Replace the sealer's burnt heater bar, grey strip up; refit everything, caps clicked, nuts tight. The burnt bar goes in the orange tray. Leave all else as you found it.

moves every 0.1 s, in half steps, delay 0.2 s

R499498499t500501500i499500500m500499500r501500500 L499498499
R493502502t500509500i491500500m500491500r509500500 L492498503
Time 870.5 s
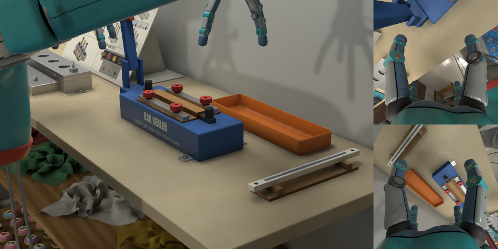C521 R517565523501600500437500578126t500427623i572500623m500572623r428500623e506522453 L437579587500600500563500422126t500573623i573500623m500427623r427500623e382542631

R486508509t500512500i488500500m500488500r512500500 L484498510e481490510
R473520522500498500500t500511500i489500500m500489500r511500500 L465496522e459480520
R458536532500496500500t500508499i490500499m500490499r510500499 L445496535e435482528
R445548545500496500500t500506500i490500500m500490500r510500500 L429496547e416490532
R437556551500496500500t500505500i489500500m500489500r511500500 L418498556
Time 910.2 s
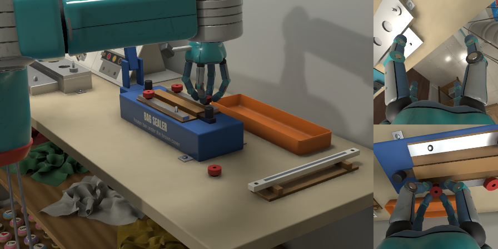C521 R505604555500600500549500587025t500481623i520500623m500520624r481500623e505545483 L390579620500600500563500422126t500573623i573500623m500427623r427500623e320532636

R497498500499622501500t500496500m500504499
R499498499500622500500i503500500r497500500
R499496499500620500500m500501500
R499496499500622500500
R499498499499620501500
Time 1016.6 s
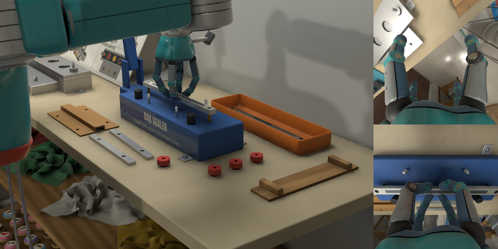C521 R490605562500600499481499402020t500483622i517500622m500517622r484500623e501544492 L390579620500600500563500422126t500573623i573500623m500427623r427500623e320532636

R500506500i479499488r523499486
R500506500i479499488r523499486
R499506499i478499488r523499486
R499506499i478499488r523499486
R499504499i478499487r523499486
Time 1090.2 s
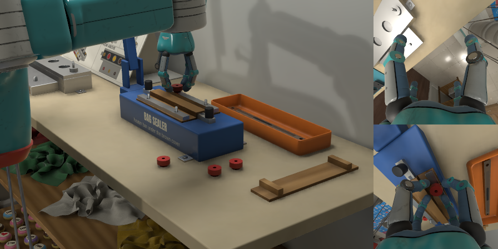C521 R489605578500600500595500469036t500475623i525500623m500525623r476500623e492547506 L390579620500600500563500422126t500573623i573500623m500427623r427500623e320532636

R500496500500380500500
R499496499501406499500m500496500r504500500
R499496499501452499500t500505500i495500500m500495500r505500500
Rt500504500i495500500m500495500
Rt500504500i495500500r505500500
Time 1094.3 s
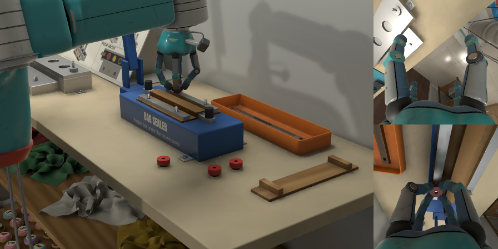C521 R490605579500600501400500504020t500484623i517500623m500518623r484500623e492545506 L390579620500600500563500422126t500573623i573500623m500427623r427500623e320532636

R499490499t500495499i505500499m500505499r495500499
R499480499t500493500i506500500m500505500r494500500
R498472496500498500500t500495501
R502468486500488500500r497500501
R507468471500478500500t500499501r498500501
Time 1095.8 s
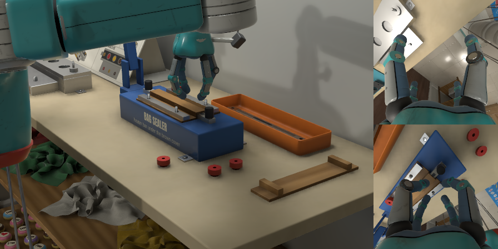C521 R501597533499600501425500434037t500475623i525500623m500525623r475500623e509539461 L390579620500600500563500422126t500573623i573500623m500427623r427500623e320532636

R524522401499446499500
R523544411500442500500
R516562434500444500500
R509570460500452500500
R503556481500466500500e499520492
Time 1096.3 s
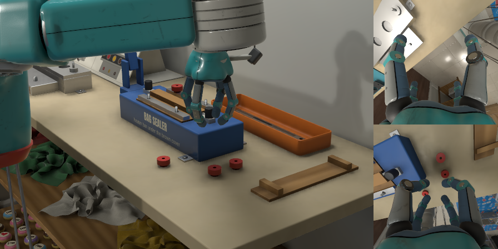C521 R506604510500600500460500408037t500475623i525500623m500525623r475500623e508541438 L390579620500600500563500422126t500573623i573500623m500427623r427500623e320532636

R501536493500480500500e501510501
R499516499
hold
R500496500500500500500
hold
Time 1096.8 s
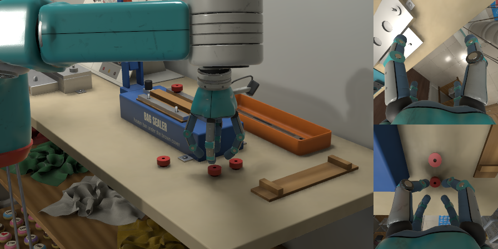C521 R507616507500600500482500402037t500475623i525500623m500525623r475500623e508544437 L390579620500600500563500422126t500573623i573500623m500427623r427500623e320532636

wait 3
R499504501
R500512503
R500524503
R499530501
R499524501
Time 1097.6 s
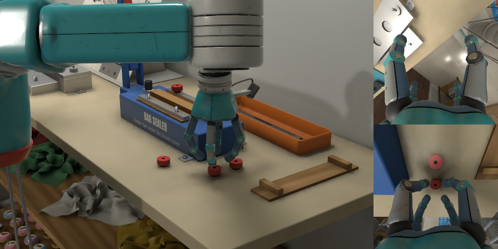C521 R507619507499600500482500402037t500475623i525500623m500525623r475500623e508546438 L390579620500600500563500422126t500573623i573500623m500427623r427500623e320532636

R500516500t500503500i497500500m500497500r504500500
R499508499t500504500i496500500m500496500r505500500
R499502499t500504500i496500500r505500500
Rt500504500i496500500m500496500r505500500
Rt500504500i496500500m500496500r505500500
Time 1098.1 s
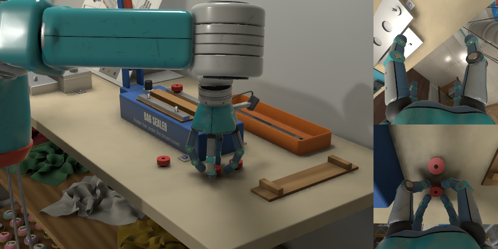C521 R507623507499600500481500402030t500478623i522500623m500522623r479500623e508548439 L390579620500600500563500422126t500573623i573500623m500427623r427500623e320532636

Rt500504500i496500500m500496500r505500500
Rt500504500i496500500m500496500r506500499
Rt500504500i501500500m500496500r501500499
Rt500501499i497500498m500497499r504500498
Rt500504497i491500496m500492496r509500496
Rt500508496i486500494m500488494r514500494
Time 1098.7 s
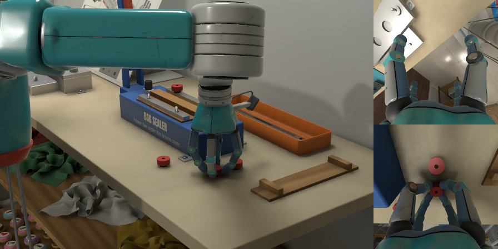C521 R507623507500600500482500402022t500482623i519500623m500518623r483500623e508548439 L390579620500600500563500422126t500573623i573500623m500427623r427500623e320532636

Rt500509496i486500494m500488494r514500493
R499486499
R499472499500494497500
R500454500501466499500
R499442501500436500500
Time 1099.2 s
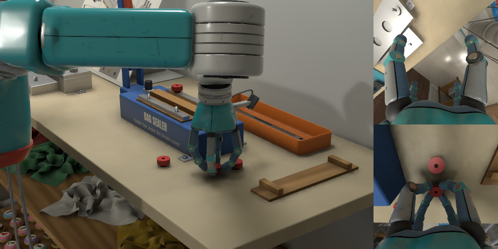C521 R507621507500600500483500401020t500483622i518500623m500517622r484500623e508547438 L390579620500600500563500422126t500573623i573500623m500427623r427500623e320532636

R498434506500410500500
R494436510500396500500
R488440519500388500500e501474514
R485448526500388500500e503478524
R482456535500386500500
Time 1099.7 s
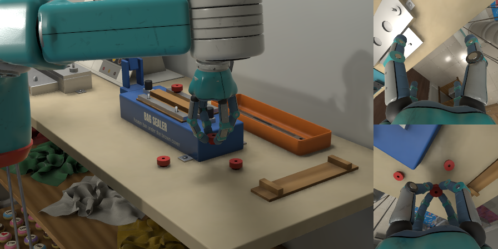C521 R506605510500600500560500420020t500483622i518500623m500517622r484500623e508540439 L390579620500600500563500422126t500573623i573500623m500427623r427500623e320532636

R480466544500388500500
R475478553500390500500
R470486561501388501500
R466492569501386501500e503506575
R465496570500388500500
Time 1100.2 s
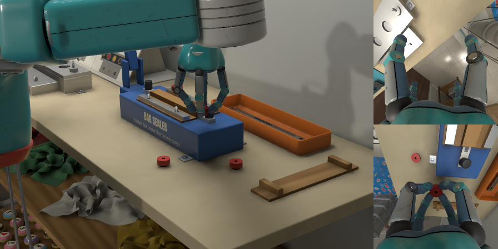C521 R500598523500600500599500510020t500483622i518500623m500517622r484500623e510540452 L390579620500600500563500422126t500573623i573500623m500427623r427500623e320532636

R465498570500388500500
R466500569501388501500
R470504561503388500500
R475508550503392500500
R483514531501412499500
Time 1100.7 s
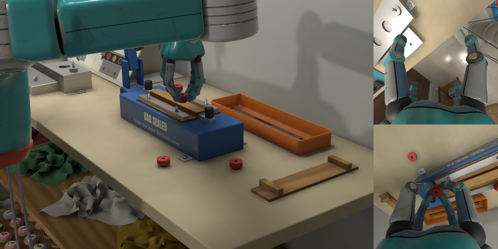C521 R492598541500600500542500591020t500483622i518500623m500517622r484500623e508543471 L390579620500600500563500422126t500573623i573500623m500427623r427500623e320532636

R492514512501440499500
R499510501500468500500
hold
R499498499
hold
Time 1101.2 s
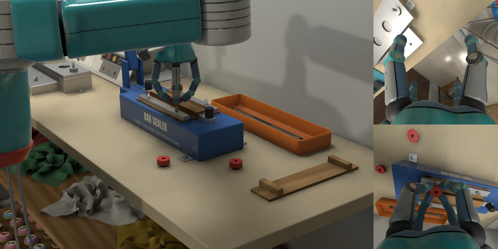C521 R490601546500600500495500600020t500483622i518500623m500517622r484500623e507545476 L390579620500600500563500422126t500573623i573500623m500427623r427500623e320532636

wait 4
R500498497
R498502496
R500506497
R499508499
R499508499
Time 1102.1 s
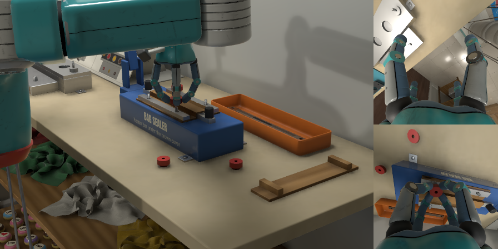C521 R490602545500600500495500600020t500483622i518500623m500517622r484500623e508546476 L390579620500600500563500422126t500573623i573500623m500427623r427500623e320532636

R499508499
R499508499
R499506499
hold
R499498499m501488494r512499494
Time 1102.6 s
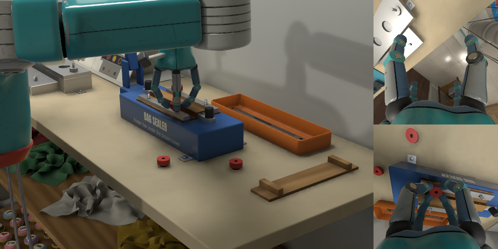C521 R490605545500600500495500600020t500484622i518500623m500517622r484500623e508547476 L390579620500600500563500422126t500573623i573500623m500427623r427500623e320532636

hold
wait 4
R499498499500548500500
R499498499500598500500
R499500499500618500500
R499500499500618500500
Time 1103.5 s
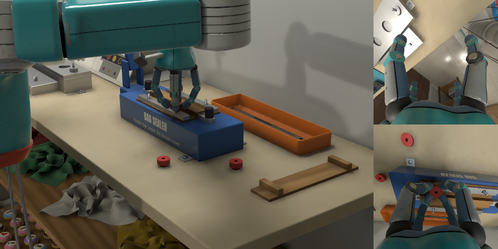C521 R490605545500600500530500596020t500484622i518500623m500517622r484500623e508547476 L390579620500600500563500422126t500573623i573500623m500427623r427500623e320532636

R500498500500620500500
R500498500500620500500
R500500500500622500500
R500500500500622500500
R501498499499620501500
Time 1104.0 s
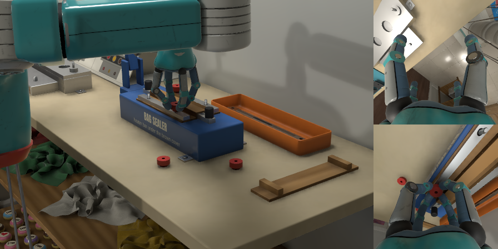C521 R490605545500600500600500506020t500483623i518500622m500517622r484500623e508548476 L390579620500600500563500422126t500573623i573500623m500427623r427500623e320532636

R501498499499620501500
R501500499500620500500
R501500499499620499500e500494500
R501500499499620499500
R501500499499620499500i488499495m501489495r512499495
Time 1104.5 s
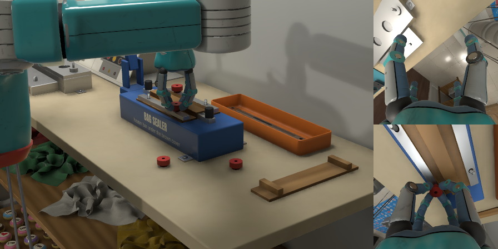C521 R489605545500600501560501420020t500483623i517500622m500517622r484500623e508547475 L390579620500600500563500422126t500573623i573500623m500427623r427500623e320532636

R501500499500620500500
R501500499500620500500
R501500499500620500500i488499495m501489495r513499495
R501500499497622500500i488499495m501489495r513499494
R503500497497622500500
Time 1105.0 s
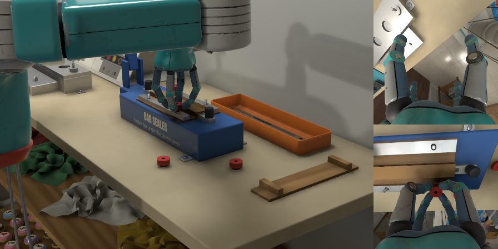C521 R490605546500600501446501416020t500483623i517500623m500517622r484500623e508547475 L390579620500600500563500422126t500573623i573500623m500427623r427500623e320532636

R500500497499620499500
R500500497500620500500
R500500497499620501500
R500500497499622501500i488499494r513499494
R500500497497620500500t500508496i488499495r513499494e500494500
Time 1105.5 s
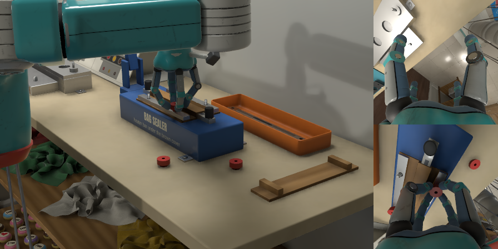C521 R490605546500600501400500510020t500483623i517500623m500517622r484500623e508548476 L390579620500600500563500422126t500573623i573500623m500427623r427500623e320532636

R500500497497620500500i488499494r513499494
R500500497500612500500t500506497i491499496m500491496r510499496
R500500497500570500500t500502499i497500499m500497499r503500499
R500500497500518500500t500499500i501500500m500501500r499500500
R499500499500454500500t500498500i502500500m500502500r498500500
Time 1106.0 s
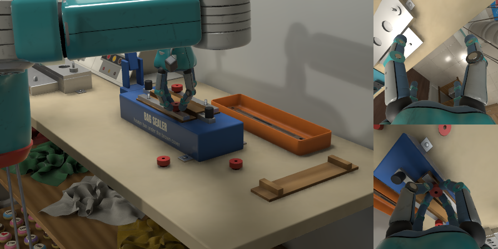C521 R490605545500600500442500581021t500483622i518500623m500518622r484500623e508547476 L390579620500600500563500422126t500573623i573500623m500427623r427500623e320533636

R499500499500404500500t500496500i503500500m500503500r497500500
R499498499500382500500t500496500i504500500m500504500r496500500
R499496499500378500500t500495500i505500500m500506500r493500499
R499496499501378499500m500504500
R499498499501378499500t500497500r496500500
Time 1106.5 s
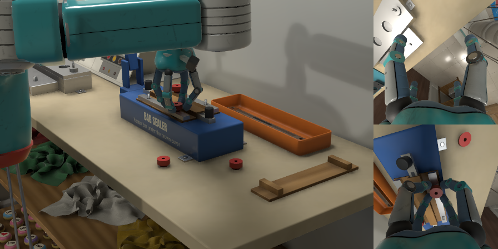C521 R490605545500600500401500517030t500478623i522500623m500522623r479500623e508547476 L390579620500600500563500422126t500573623i573500623m500427623r427500623e320533636

R499498499501380499500
R499496499500378500500
R499496499501378501500
R500496500501380501500
R500498500501380499500e500494500
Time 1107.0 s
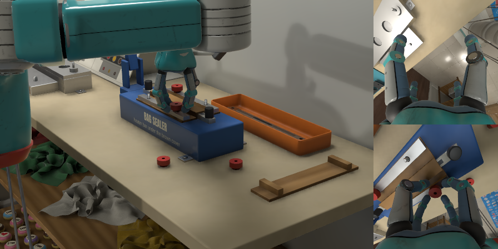C521 R490605545500600501451500413036t500475623i525500623m500525623r475500623e508548475 L390579620500600500563500422126t500573623i573500623m500427623r427500623e320532636

R499498499501380499500
R499496499500380500500
R500496497500380500500
R499498499500380500500
R499498499503378500500
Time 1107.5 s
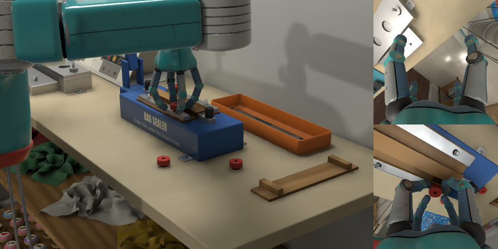C521 R490605545500600500546500411036t500475623i525500623m500525623r475500623e508547475 L390579620500600500563500422126t500573623i573500623m500427623r427500623e320533636

R500496500503380500500
R500496500500380500500
R499496499500380500500
R497498500500378500500
R499498499501380499500
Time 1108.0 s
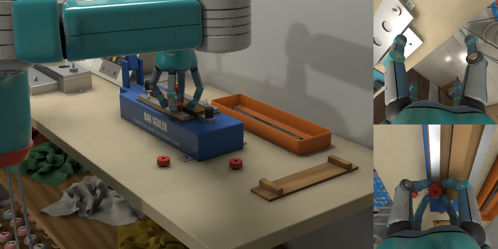C521 R490605545500600500600500503036t500475623i525500623m500525623r475500623e508548475 L390579620500600500563500422126t500573623i573500623m500427623r427500623e320533636

R499498499501378499500e500494500
R499496499501378501500
R499496499500378500500t500503500i496500500m500497500r504500500
R500498500500378500500t500504500i495500500m500496500r505500500
R499498499500388500500r505500500
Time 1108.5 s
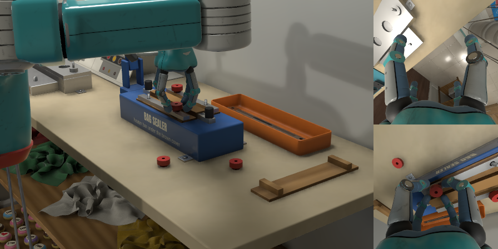C521 R490605545500600500542500591035t500476623i524500623m500524623r475500623e508547476 L390579620500600500563500422126t500573623i573500623m500427623r427500623e320533636

R499496499500430500500t500504500i495500500m500496500r505500500
R499496499501472499500t500504501i495500500m500496501r505500500
Ri495500500m500496501r505500500
R500498500500500500500t500504500i499500500m500495500r506500500
Rt500505500m500499500r501500500
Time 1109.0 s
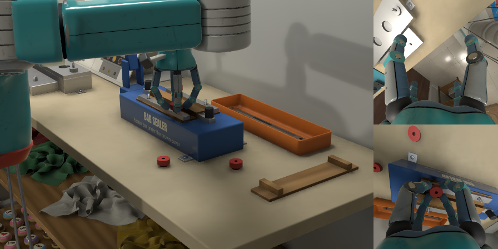C521 R490605545501600500489500599024t500482624i518500624m500519624r482500624e508548476 L390579620500600500563500422126t500573623i573500623m500427623r427500623e320533636

Rt500502499i496500498m500496498r503500498
R499498499500508500500t500505497i489500496m500491496r508500496
R499498499500550500500t500508496i485500494m500487494r513500494
R499498499500594500500t500507497i488500495m500489495r511500495
R499498499500616500500
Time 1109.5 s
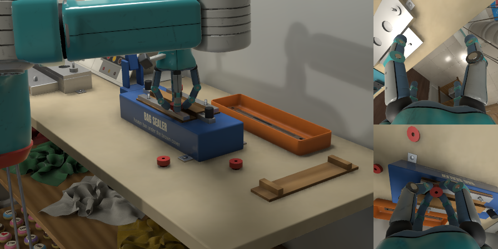C521 R490605545500600500504500600021t500483623i518500623m500518623r483500623e508548476 L390579620500600500563500422126t500573623i573500623m500427623r427500623e320533636

R500498500500620500500
R500498500500622500500
R500498500500622500500e500494500
R501498499499622501500t500508496i488500494m500489495r511500494
R501498499499620501500i486500494m500488495r513500494
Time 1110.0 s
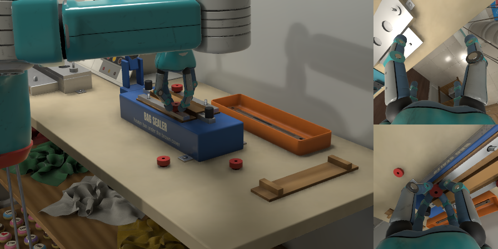C521 R490605545500600500591500542021t500483623i518500623m500517623r484500623e508547476 L390579620500600500563500422126t500573623i573500623m500427623r427500623e320533636

R501498499499622499500t500509495i485500493m500486494r514500493
R501498499499620499500
R501498499500622500500
R501498499500622500500
R501498499499622499500
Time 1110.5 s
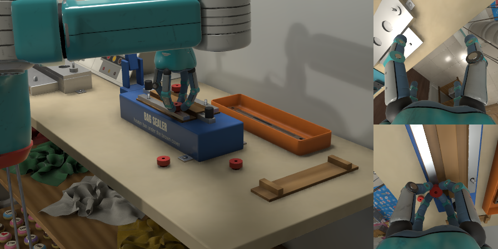C521 R489605545500600501578501438020t500483623i517500623m500517623r484500623e508547475 L390579620500600500563500422126t500573623i573500623m500427623r427500623e320533636

R501498499497622500500
R501498499500622500500
R501498499500622500500
R501498496500620500500
R500498497497620500500
